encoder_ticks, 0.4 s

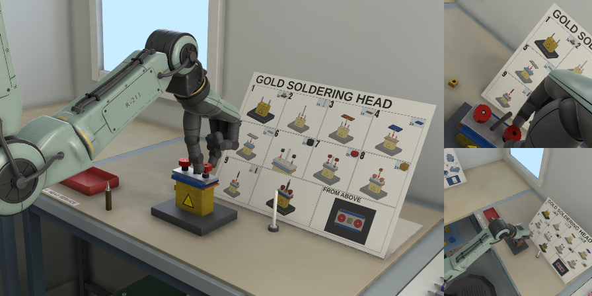R joints -10 0 117 1 -80 -2, 554 108 988, 1 0 -100, 98 20 1, 10, tips 19 35 148, 21 76 149, 8 53 89, -13 48 79. Torso joints 786. Camera -101 -682 1360, 63 71 -32, 76 -65 4
1933,2053,3377,2059,1140,2030,10,19,35,148,21,76,149,8,53,89,-13,48,79,786

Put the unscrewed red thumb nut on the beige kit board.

1947,2058,3379,2094,1131,1979,0,20,50,144,23,63,145,8,52,82,-13,48,74,787
